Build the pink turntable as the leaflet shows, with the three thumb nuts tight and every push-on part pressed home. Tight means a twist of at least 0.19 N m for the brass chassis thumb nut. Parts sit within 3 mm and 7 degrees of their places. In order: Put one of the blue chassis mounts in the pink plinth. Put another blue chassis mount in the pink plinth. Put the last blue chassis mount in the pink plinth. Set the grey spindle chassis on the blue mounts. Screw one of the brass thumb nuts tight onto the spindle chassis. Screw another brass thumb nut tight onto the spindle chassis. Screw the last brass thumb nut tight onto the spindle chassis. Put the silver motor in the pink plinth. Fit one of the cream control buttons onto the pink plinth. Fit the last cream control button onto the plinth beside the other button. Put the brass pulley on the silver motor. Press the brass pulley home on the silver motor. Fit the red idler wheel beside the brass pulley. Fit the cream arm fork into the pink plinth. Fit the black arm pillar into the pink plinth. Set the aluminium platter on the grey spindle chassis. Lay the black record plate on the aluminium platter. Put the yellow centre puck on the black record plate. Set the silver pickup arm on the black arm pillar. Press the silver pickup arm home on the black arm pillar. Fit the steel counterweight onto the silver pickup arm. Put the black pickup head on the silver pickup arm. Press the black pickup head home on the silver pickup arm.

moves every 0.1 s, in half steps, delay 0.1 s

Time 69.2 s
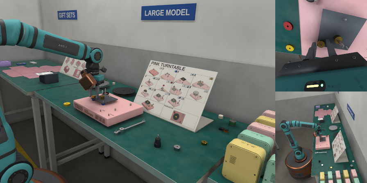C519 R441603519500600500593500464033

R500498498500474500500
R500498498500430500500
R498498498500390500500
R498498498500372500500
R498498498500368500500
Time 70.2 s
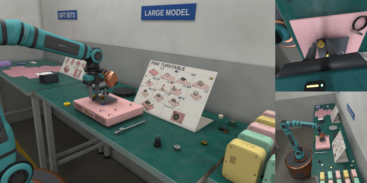C519 R441603519500600499542501591033

R498498498500368500500
R498498498500368500500
R500498498500368500500
R500496498500368500500
R500496498500366500500
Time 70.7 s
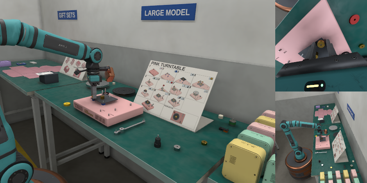C519 R441603519501600499443501582033

R498498500500366502500
R498498498500366502500
R498498498500368502500
R498498498502368500500
R498498498500368500500
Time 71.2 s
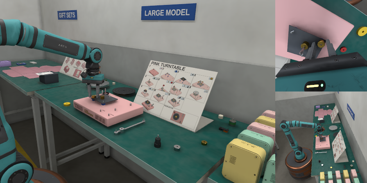C519 R441603519501600500400501492033

R500498498500368500500
R500498498500368502500
R498498500500368502500
R498498500500366500500
R498498500500366500500
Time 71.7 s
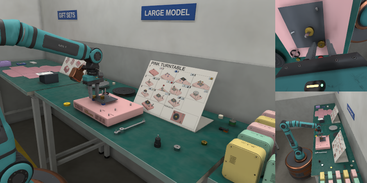C519 R441603519500600501456501410033

R498498498500366500500
R498498498498392500500
R498498498500436498500
hold
hold
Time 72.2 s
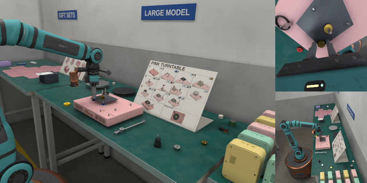C519 R441603519500600501535501406033

R500496498500502500467
hold
hold
R498498498500500500500
R498498498500524500500
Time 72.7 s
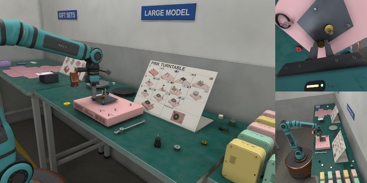C519 R441603519500600501534501406023

R498498498500568500500
R498498498500608500500
R498498498500628500500
R498498498500632500500
R498498500500634500500
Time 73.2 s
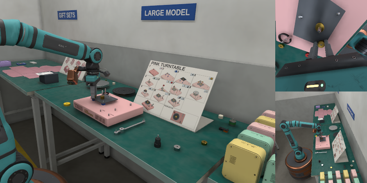C519 R441603519500600501470501405023

R498498500500634500500
R498498500500634500500
R498498500500632500500
R498498500500632500500
R498498500500632500500
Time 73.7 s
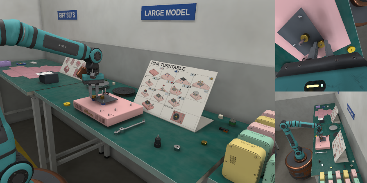C519 R441603519501600500405500468023

R500498500502634500500
R500498500502634500500
R500498500502634498500
R500498500500632498500
R500498500500632498500
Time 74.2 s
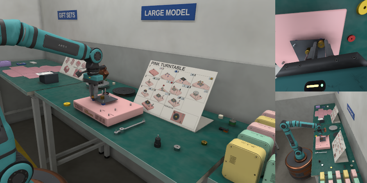C519 R441603519500600500432500574023

R500496500500632498500
R500496500500634498500
R500496500500634498500
R500496498500634498500
R500496498498632498500
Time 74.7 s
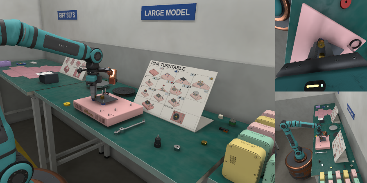C519 R441603519499600500530500596023

R500496498498632498500
R500496498498632500500
R500496498498632500500
R500496498498634500500
R500496498498634500500
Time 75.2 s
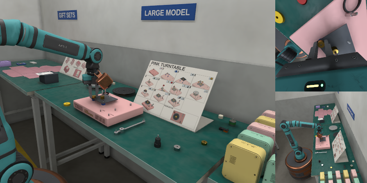C519 R441603519500600500597500523023

R500496498500608500500
R498496498500564500500
hold
hold
hold
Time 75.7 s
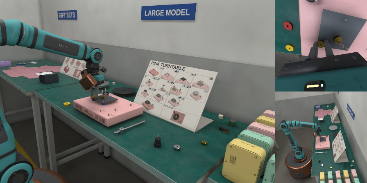C519 R441603519500600500593500464023

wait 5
R498496498500500500510
hold
hold
hold
R498498498500474500500
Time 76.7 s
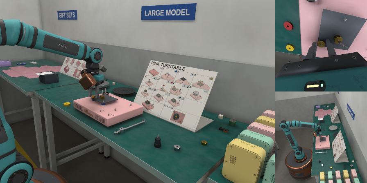C519 R441603519500600500593500464033

R498498498500430500500
R498498498500392500500
R498498498500372500500
R500498498500368500500
R500498498500366500500
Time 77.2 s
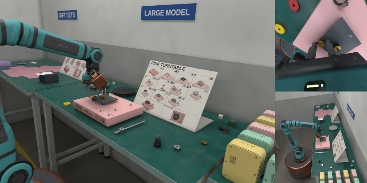C519 R441603519499600500592501539033

R500498500500366500500
R498496500500366500500
R498496498502368500500
R498498498502368500500
R498498498502368500500
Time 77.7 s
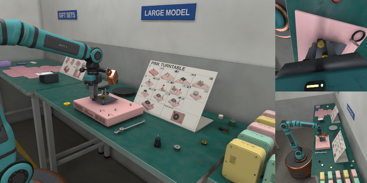C519 R441603519500600499513501599033

R498498498500368500500
R500498498500368500500
R500498498500366500500
R500498498502366500500
R498498498500366502500
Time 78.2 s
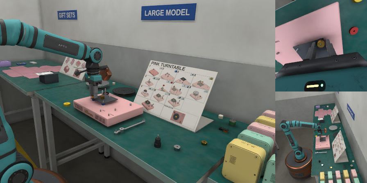C519 R441603519501600499420501561033

R498498498500368502500
R500498498500368500500
R500496498500368500500
R498496498500368500500
R498498500500368502500
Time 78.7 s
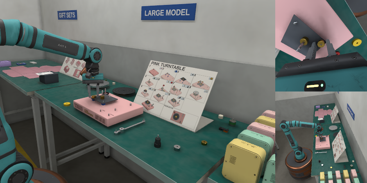C519 R441603519501600500407501462033

R498498500500368502500
R498498498500366500500
R498498498500366500500
R498498498500366500500
R500498498498368500500
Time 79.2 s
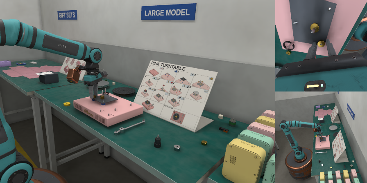C519 R441603519500600501487501401033

R498498498500392500500
R498498498500436500500
hold
hold
R500498498500500498467
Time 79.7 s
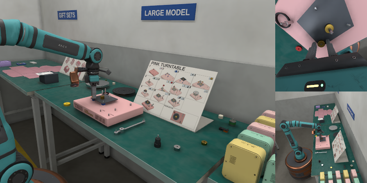C519 R441603519499600501535501406033

hold
R498498500500502500500
hold
R498498500500526500500
R498498500500570500500
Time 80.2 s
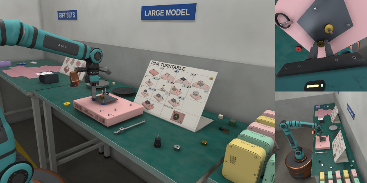C519 R441603519500600500531501405023

R498498500500608500500
R498498500500628500500
R498498500500632500500
R498498500500634500500
R498498500500634500500
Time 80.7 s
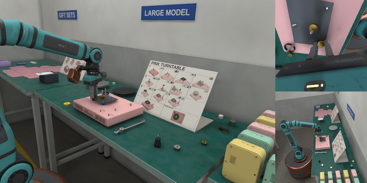C519 R441603519500600500442500419023

R498498500500634500500
R498496498500632500500
R498496498500632500500
R498496498500632500500
R498496498500634500500
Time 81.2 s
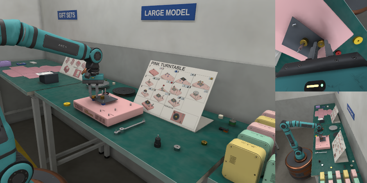C519 R441603519500600500400500509023

R498496498500634498500
R498496498500632498500
R498496498500632498500
R498496498500632498500
R498496498500634498500
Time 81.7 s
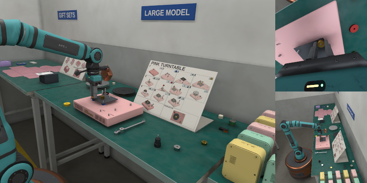C519 R441603519500600500458500591023

R498496498500634500500
R498496498500634500500
R496496499498632500500
R496496499498632500500
R496496501498632500500
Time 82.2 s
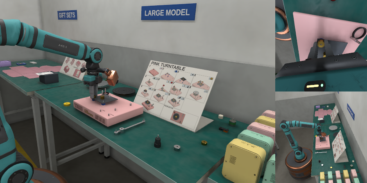C519 R441603519500600500557500582023

R496496501500634500500
R496496501500634500500
R498496500500632500500
R498496500500632500500
R498496500500608500500
